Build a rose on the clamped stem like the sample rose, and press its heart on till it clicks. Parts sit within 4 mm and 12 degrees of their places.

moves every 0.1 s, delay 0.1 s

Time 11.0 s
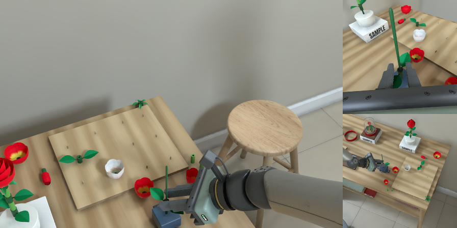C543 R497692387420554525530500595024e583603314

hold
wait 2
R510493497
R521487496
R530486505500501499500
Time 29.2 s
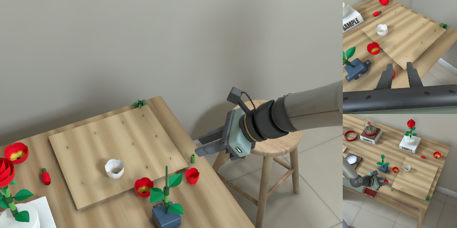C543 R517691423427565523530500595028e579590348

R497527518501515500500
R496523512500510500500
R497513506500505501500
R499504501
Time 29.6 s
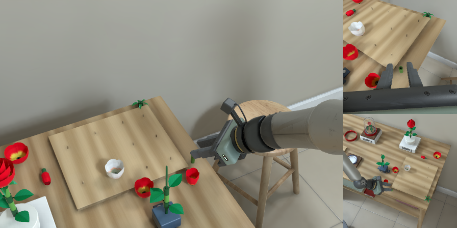C543 R515700429431564534545500589028e572599346

hold
hold
R497506501
R495513503
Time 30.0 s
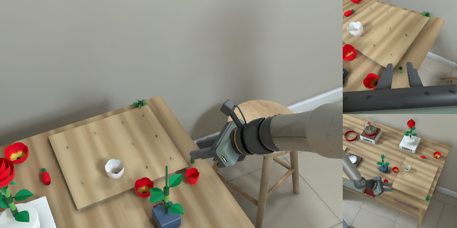C543 R515701429431564535545500589028e571600346

R495514503
R496512502
R497509501
R498505501
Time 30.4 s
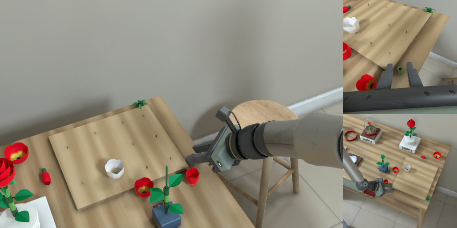C543 R513707430431564535545500589028e568605347

R499501501
hold
hold
R500500500500501500480
hold
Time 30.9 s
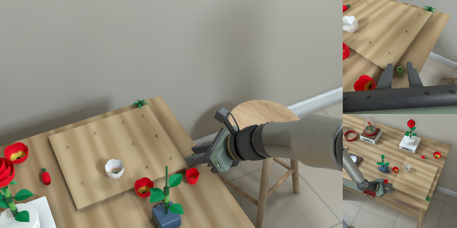C543 R513707430431564535545500589028e567606347

hold
hold
hold
hold
R499488498
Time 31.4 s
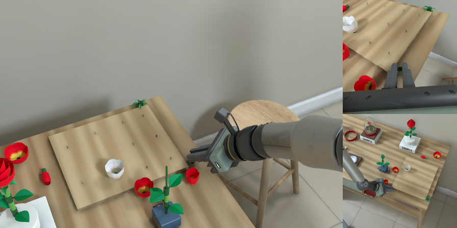C543 R513707430432564535546500589009e567606347

R498475495500499500500e514479495
R496465488500498500500
R493461482500497499500
R492458478500495500500
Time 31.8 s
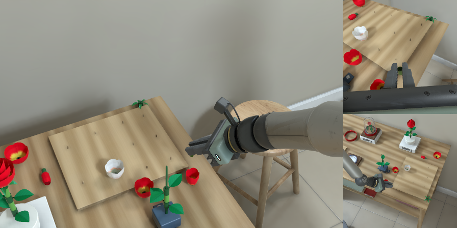C543 R511695426431564534544500590009e573598345

R490459475500492500500
R489460473500491500500
R489460473500490500500
R489461471500490500500
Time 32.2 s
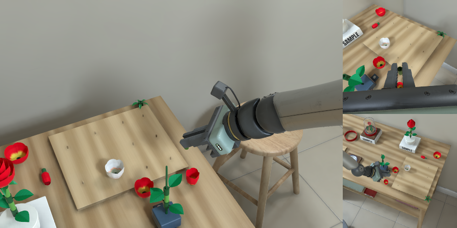C543 R506675413427564524531500595009e592578346

R489462470500491500500
R488465468499491500500e530480507
R487468466499493500500
R486474463500496500500
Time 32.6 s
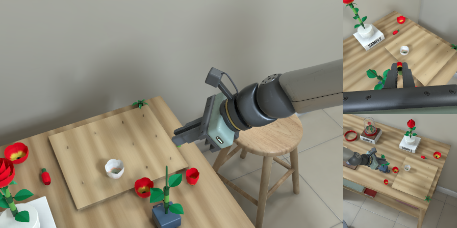C543 R501659399425564514519500598009e606569349

R487481464
R490496473
R494509485
R497509493
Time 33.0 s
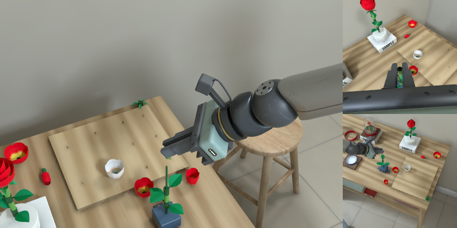C543 R497655388424564513518500598009e610567348

hold
hold
hold
R500501500
R500502500
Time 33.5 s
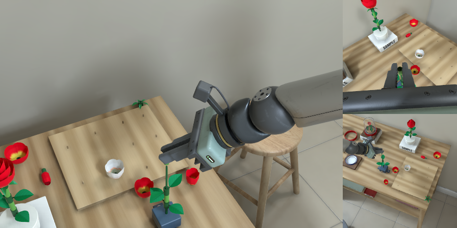C543 R497657387424564513518500598009e608568346

R500504500
R500505500
R500506500
R500506500
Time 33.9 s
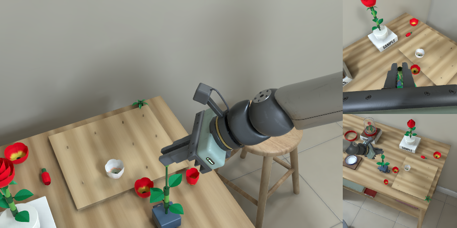C543 R497658387424564513518500598009e607569346

R500505500
hold
hold
hold
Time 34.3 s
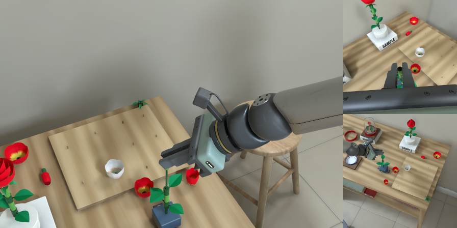C543 R497660387424564513518500598009e606570344

R500517500
R500532500
R499535500
R501530500
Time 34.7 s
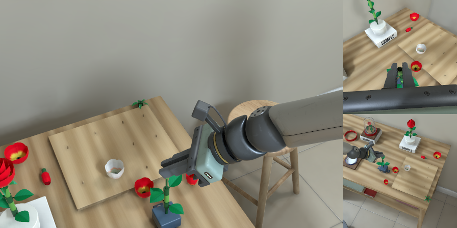C543 R497671387424564513517500598010e598576338

R500520500
R500509500
R501503500
R500502500500500500513
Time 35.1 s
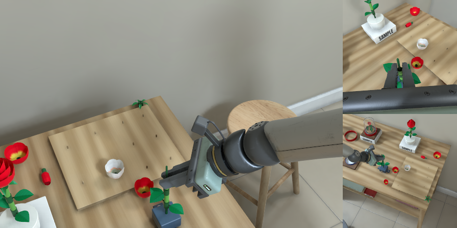C543 R497677387424564513518500598009e594580335

R500501500
hold
hold
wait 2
R510492501
